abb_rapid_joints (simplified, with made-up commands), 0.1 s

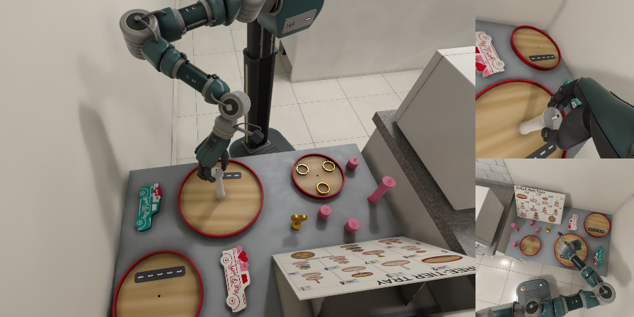R joints 55 91 -74 118 46 -85 112, 395 -478 928, 1 1 -100, 23 -97 -1, 32, tips 15 20 124, 24 67 125, 6 67 125, -10 42 58, -22 42 52. Torso joints 723. Base. Camera 792 -610 1579, -51 27 -81, 50 87 -3
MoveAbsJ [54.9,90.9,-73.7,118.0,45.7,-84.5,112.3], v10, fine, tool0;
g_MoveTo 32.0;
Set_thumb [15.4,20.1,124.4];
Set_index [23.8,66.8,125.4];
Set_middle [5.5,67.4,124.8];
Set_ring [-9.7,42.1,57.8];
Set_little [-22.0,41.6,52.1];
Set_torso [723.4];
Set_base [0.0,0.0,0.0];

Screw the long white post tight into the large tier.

MoveAbsJ [56.0,83.3,-71.0,111.7,51.8,-100.9,128.5], v400, fine, tool0;
g_MoveTo 17.4;
Set_thumb [17.2,28.0,123.4];
Set_index [23.1,61.7,124.4];
Set_middle [5.5,63.2,123.5];
Set_ring [-9.8,42.1,57.8];
Set_little [-21.7,41.1,52.4];
Set_base [0.1,0.1,0.0];
